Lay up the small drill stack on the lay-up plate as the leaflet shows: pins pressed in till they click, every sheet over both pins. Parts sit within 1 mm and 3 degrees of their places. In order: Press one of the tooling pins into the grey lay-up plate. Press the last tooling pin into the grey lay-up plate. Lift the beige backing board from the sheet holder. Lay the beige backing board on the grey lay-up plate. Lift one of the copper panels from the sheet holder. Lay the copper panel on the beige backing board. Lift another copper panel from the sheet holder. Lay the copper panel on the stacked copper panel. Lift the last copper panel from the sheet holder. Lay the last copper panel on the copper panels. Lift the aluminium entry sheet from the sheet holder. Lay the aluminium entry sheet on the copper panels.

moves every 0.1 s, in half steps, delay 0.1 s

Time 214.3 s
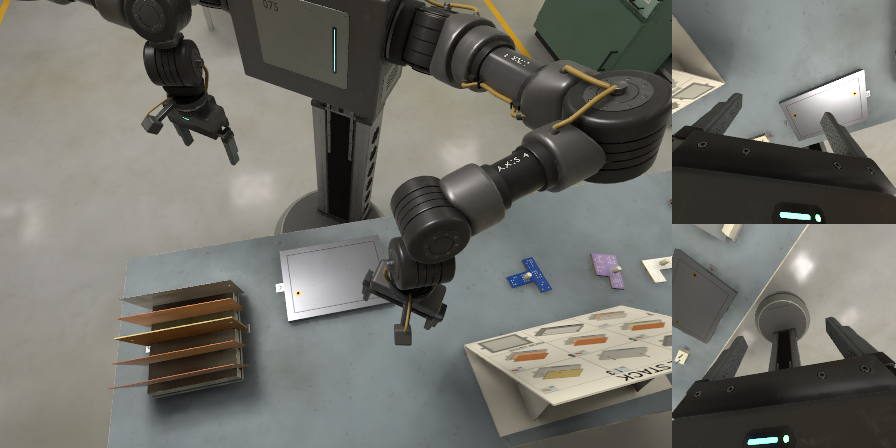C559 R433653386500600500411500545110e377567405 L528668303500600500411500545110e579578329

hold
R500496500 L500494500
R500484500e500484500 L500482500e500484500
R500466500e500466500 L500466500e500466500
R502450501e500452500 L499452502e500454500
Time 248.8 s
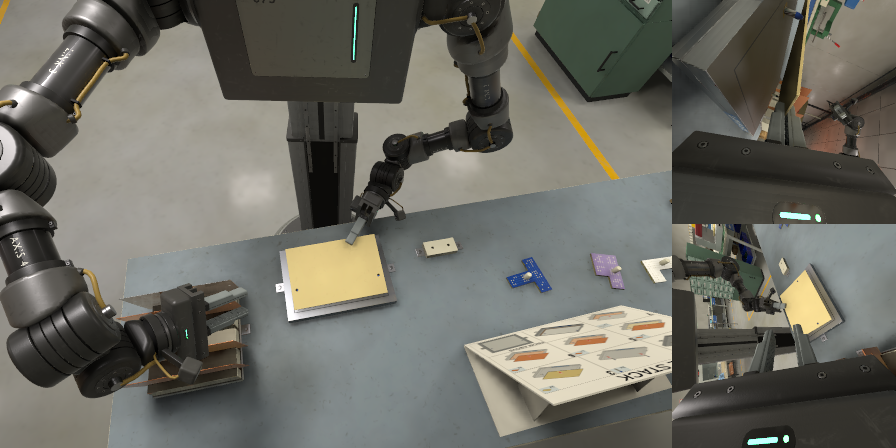C559 R455658301566555551499569427026e394589324 L508709359451516414504402479002e595667419

R417538443460486501500 L500508500
R414538443460486501500 L502508501
R414538443460486501500
R416538442460488501500
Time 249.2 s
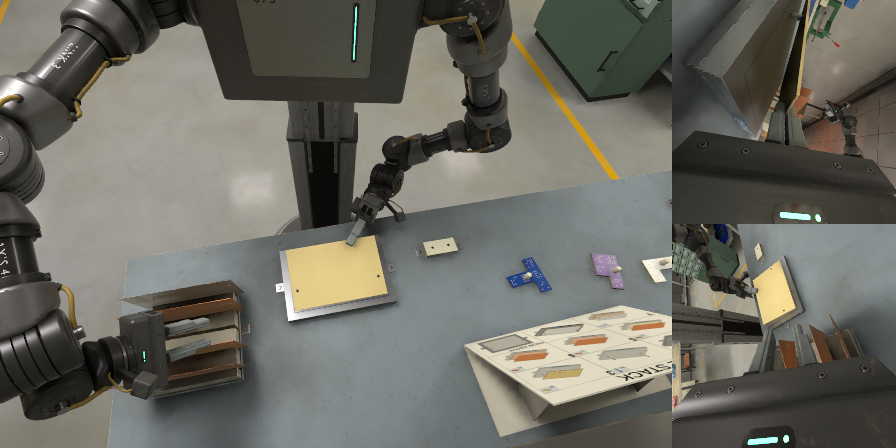C559 R439665289562568540507546412026e394587324 L508711359451516414504402480002e594667419

R420536443463488500500
R422534447463488500500
R438526456470490501500
R456520471479494500500
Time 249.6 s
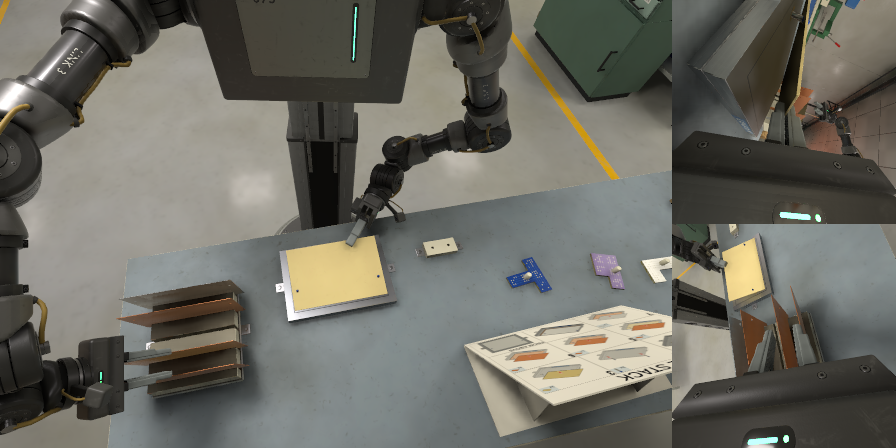C559 R422672278559576527516522404026e393590324 L508711359451516414504402480002e594667419

R479512485
hold
R501500498499500502500
hold
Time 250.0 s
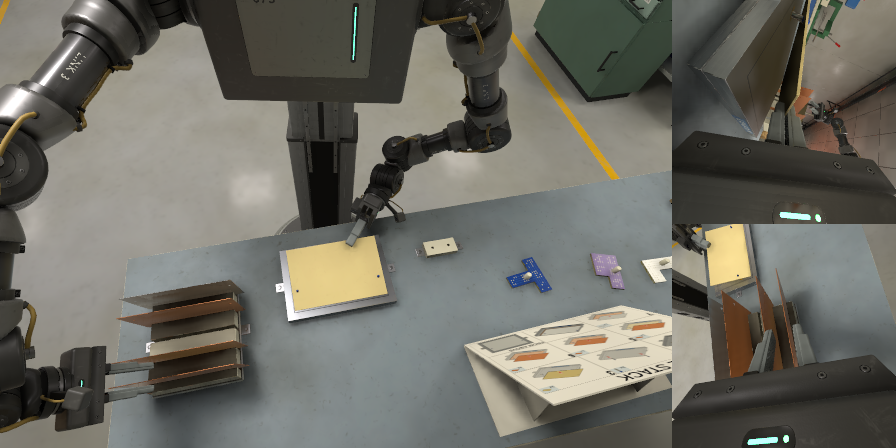C559 R418674275558578523518516403026e393591324 L508711359451516414504402480002e594667419

R500498500500500500500
hold
R500500500
hold
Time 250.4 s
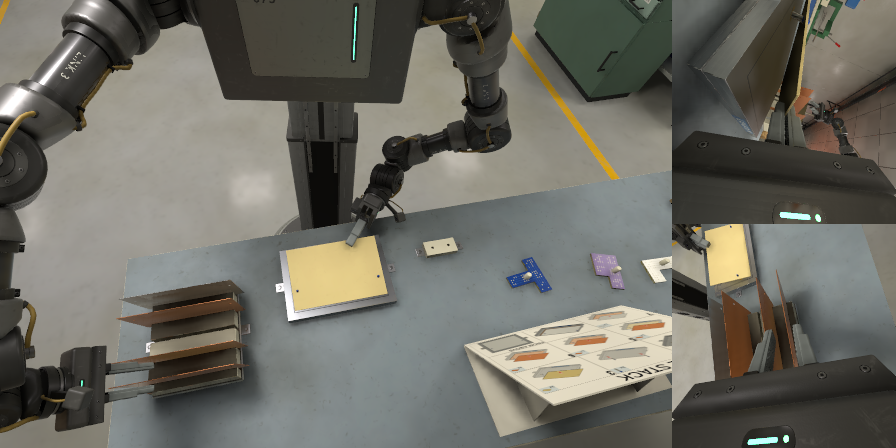C559 R418674275558578523518516403026e393591324 L508711359451516414504402480002e594667419

R502506501 L500500500500500500532
R500514503
R499528504
R499542504
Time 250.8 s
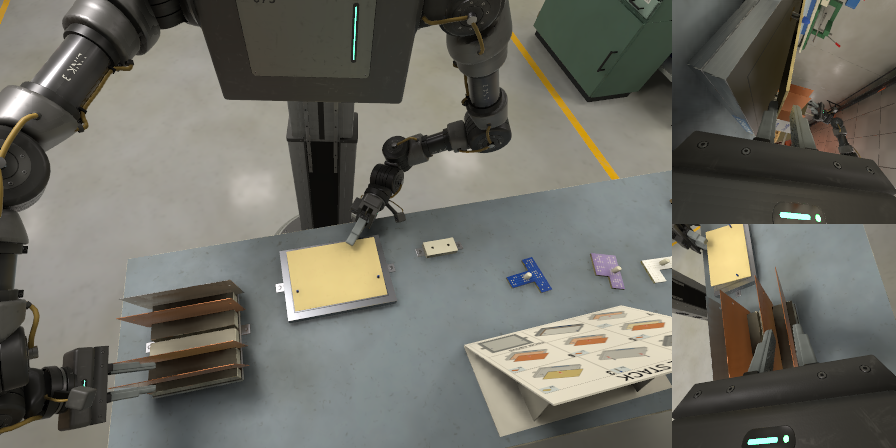C559 R418677276558578523518516403026e393593324 L508711359451516414504402480033e594667419

R499552507
R499552507
R499546507
R499538507
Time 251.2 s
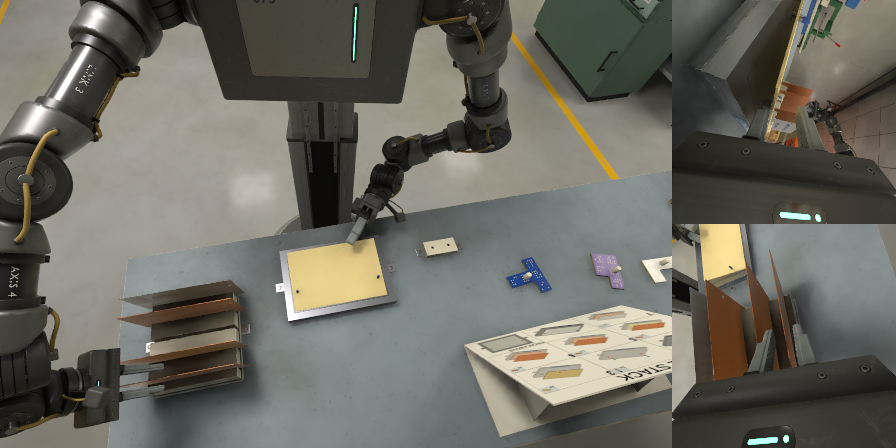C559 R418687277558578523518516403026e396602325 L508711359451516414504402479034e594667419

R499526504
R500514503
hold
hold
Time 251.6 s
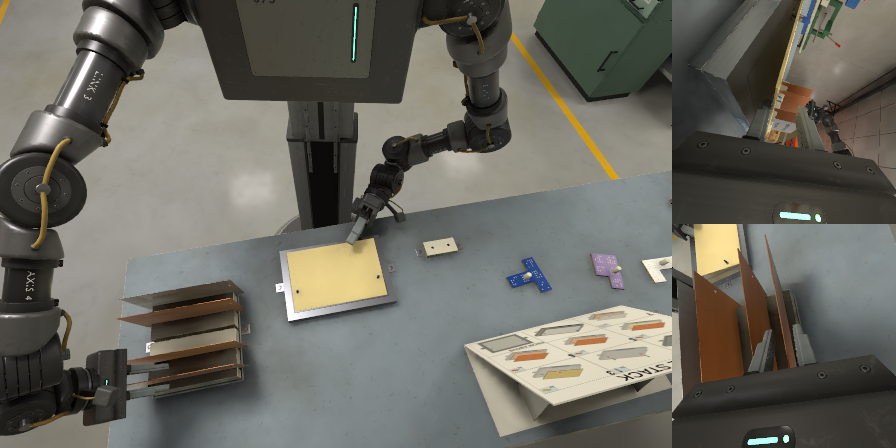C559 R418690278558578523518516403026e397605325 L508711359451516414504402479034e594667419

R500500500
R500500500498500499474
R500500500
hold
hold
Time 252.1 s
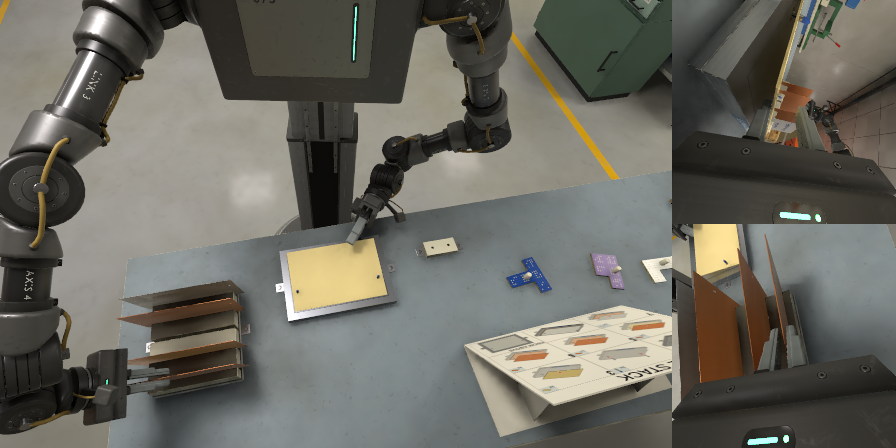C559 R418690278559578523518515403001e396605326 L508711359451516414504402479034e594667419

hold
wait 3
R500490500 L503500505
R501476498 L505500512
R508452494 L512500523
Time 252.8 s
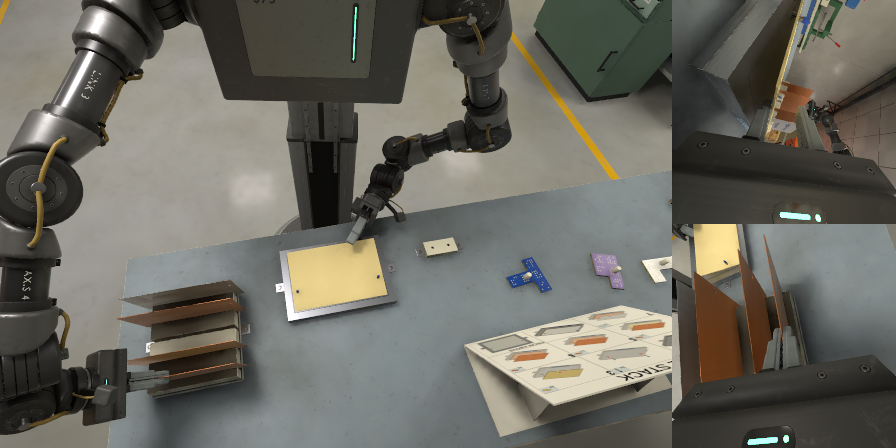C559 R418689277559578523518515403001e395603325 L508711360451516414504402479034e595667420

R516430493 L518498531
R532410493 L521496534497500500500
R548402496 L518490528494502500500
R558398497 L514476512484506500500e516492493
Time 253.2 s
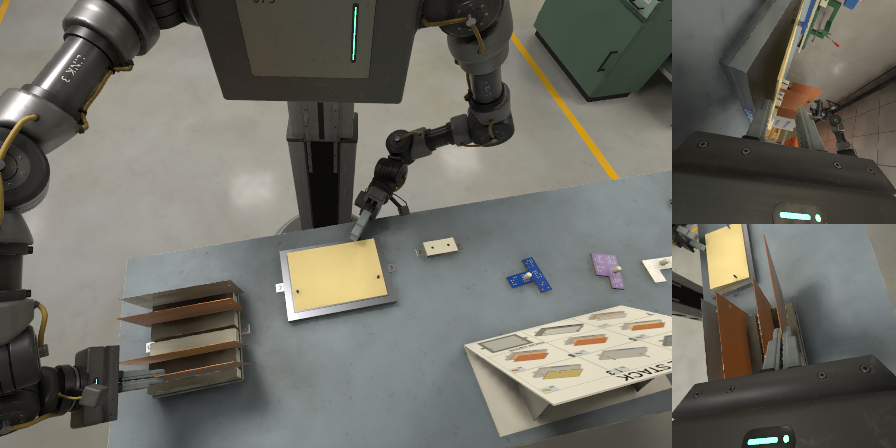C559 R424673276559578522518515403001e392589324 L512710366450515414504402481034e597665423

R561400496 L509458492476510501500
R562404498503500500500 L505444475469514500500
R564414505507502501500 L500438472466516500500
R564440523516504500500 L500436469463518500500
